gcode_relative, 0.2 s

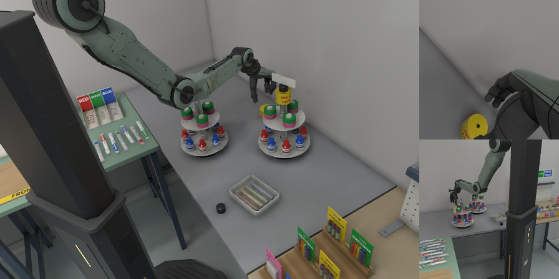R 755 -124 114, -1 0 -100, 96 -29 -1, 69, tips 19 12 149, 31 100 150, 8 100 150, -13 48 80. Base. Camera -395 -655 893, 63 47 -62, 50 -86 -14

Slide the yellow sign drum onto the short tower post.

G91 G1 X2.5 Y-10.2 Z-27.0 A0.2 B-0.2 C7.0 S68.9
